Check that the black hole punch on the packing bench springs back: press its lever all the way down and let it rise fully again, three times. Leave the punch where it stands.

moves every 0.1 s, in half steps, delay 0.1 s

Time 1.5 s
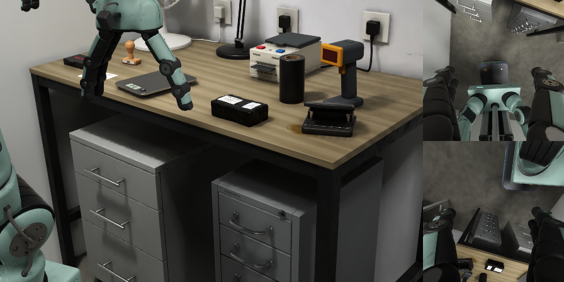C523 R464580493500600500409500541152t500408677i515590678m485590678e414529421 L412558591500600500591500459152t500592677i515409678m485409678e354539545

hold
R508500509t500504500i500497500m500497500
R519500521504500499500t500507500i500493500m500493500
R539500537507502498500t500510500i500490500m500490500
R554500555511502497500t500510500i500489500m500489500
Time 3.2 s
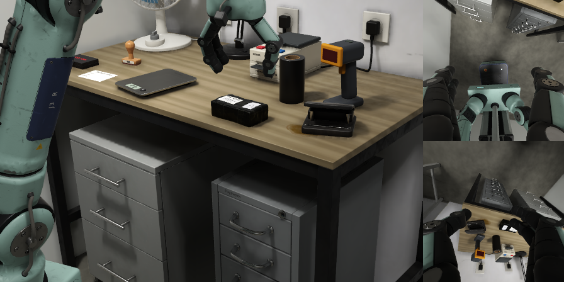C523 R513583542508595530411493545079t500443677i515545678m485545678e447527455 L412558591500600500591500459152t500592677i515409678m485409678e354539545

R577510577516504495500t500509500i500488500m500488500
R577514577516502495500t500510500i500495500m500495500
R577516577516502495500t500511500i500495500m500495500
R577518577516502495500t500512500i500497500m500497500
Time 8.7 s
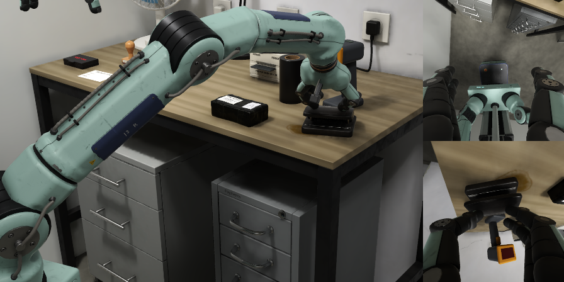C523 R566625594521575562413486547043t500467675i515533678m485533678e487562492 L411558590500600500591500459152t500592677i515409678m485409678e354539545

R499540504t500496502
R499524504
R498504506t500496502
R499484510t500495502
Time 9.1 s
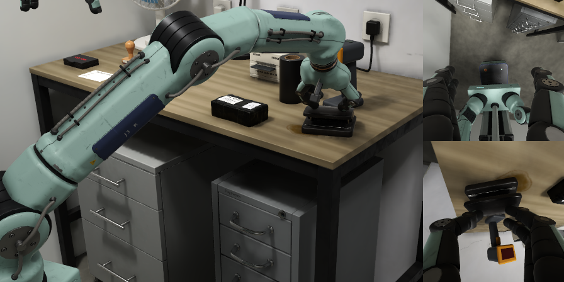C523 R566625595521576562413486547043t500467676i515533678m485533678e487562492 L412558591500600500591500459152t500592677i515409678m485409678e354539545

R501476511
R502474507
R501478503
R499482502t500501500
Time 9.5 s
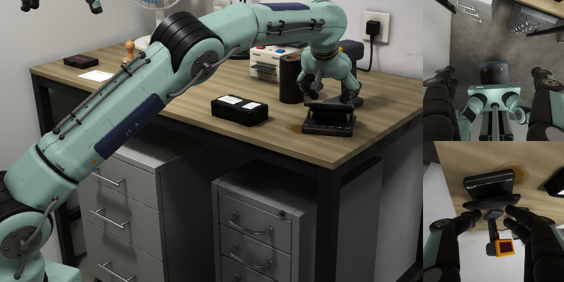C523 R566619596520577561413485547048t500463677i515533678m485533678e486563495 L412559591500600500591500459152t500592677i515409678m485409678e354539545

R497498501t500502499
R498518499t500503499
R499532496
R498538493
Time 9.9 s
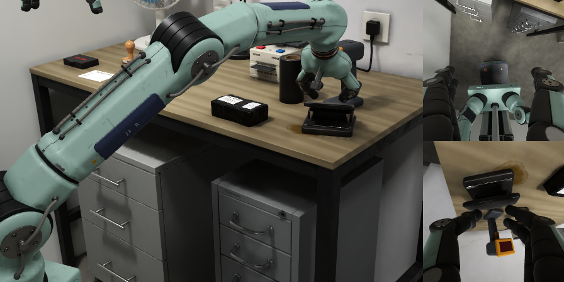C523 R566620596519577561413484547046t500465677i515533678m485533678e486563495 L412558591500600500591500459152t500592677i515409678m485409678e354539545

R496542492
R497548495
R496552499t500498501
R497552501
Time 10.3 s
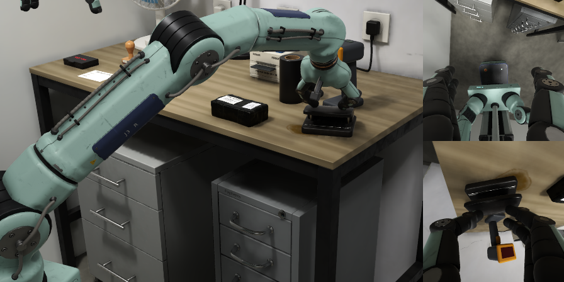C523 R566625594521576562413486547043t500467676i515534678m485533678e487562492 L412558590500600500591500459152t500592677i515409678m485409678e354539545

R499550504i500499500
Rt500497502
Rt500496502
hold
Rt500495502
R498548506i500498501
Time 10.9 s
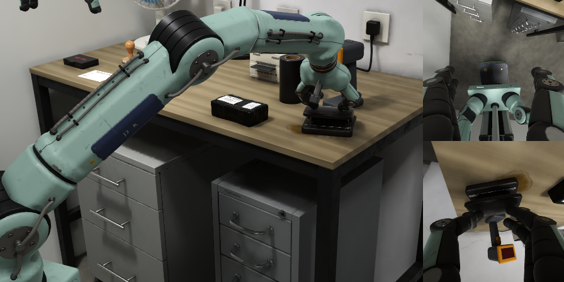C523 R566625594522575562413486547043t500468676i515534678m485533678e487562492 L411558590500600500591500459152t500592677i515409678m485409678e354539545

R498534506t500494503i500497501
R498518506
R500500508t500494503
R501484511t500492502i500500501m500502500
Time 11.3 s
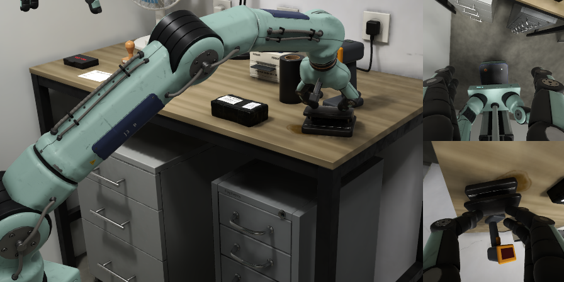C523 R566624594521576561413486547044t500467677i515532678m485533678e486562492 L412558591500600500591500459152t500592677i515409678m485409678e354539545

R503472511t500488501i500505500m500505500
R502460507t500485500i500509499m500508500
R498442499t500481499i500512499m500510500 L500500500
R490424493t500491499i500513500m500512500
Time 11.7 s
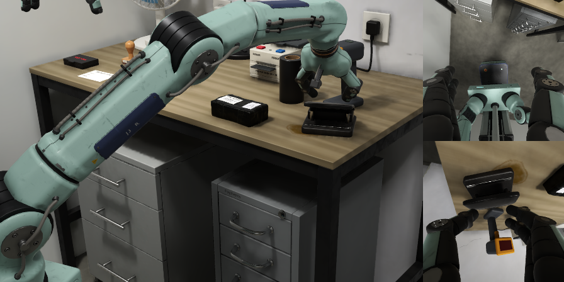C523 R566617596520577561413485547061t500454678i515537678m485538678e486562495 L412559591500600500591500459152t500592677i515409678m485409678e354539545

R481420481i500511500m500511500 L498498499
R472424476
R463432472
R460444468i500502500
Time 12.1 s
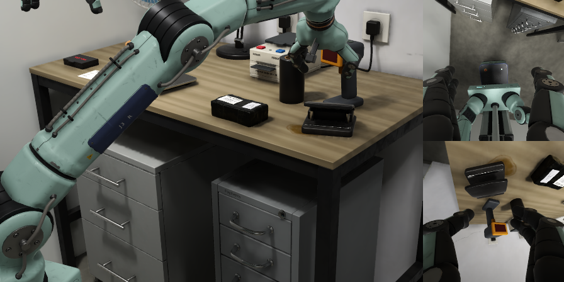C523 R562600592520576561413484547079t500447677i515549678m485550678e482556492 L412558590500600500591500459152t500592677i515409678m485409678e354539545

R465462470
R476476478
R487490488
hold
